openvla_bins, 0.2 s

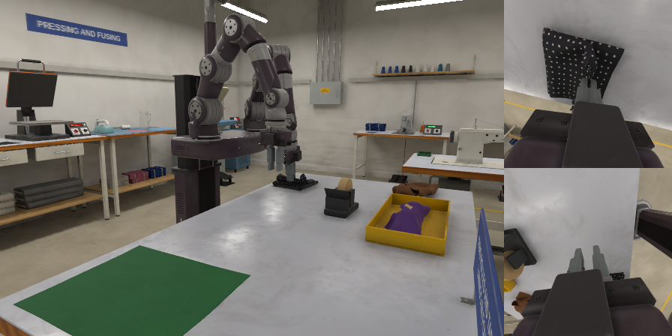R 78 -4 1171, 0 98 19, -85 -10 51, 20. L 156 38 1394, 11 93 35, -56 35 -75, 4. Base. Camera 1195, 0 -98 -19

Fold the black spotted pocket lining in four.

128 128 128 128 128 128 55 127 135 127 128 130 127 39 128 128 128
